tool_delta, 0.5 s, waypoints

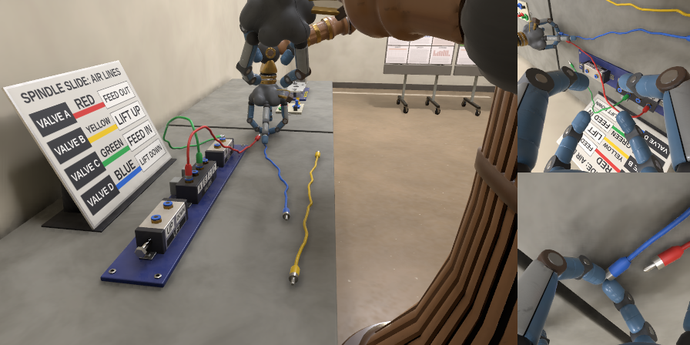R 31 410 1384, 0 100 0, -100 0 8, 2, tips 0 -10 164, 146 0 157, 0 11 164, -146 0 158. L 25 104 811, -7 76 64, 68 51 -53, 60, tips 0 40 179, 40 0 179, 0 -40 179, -40 0 179. Base. Camera 414, 0 38 93, 100 0 0

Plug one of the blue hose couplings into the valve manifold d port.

R499500494500500500498t500509492i487500510m500484487r513500510 L500500500500500500501t500500500i500500500m500500500r500500500 B500500500
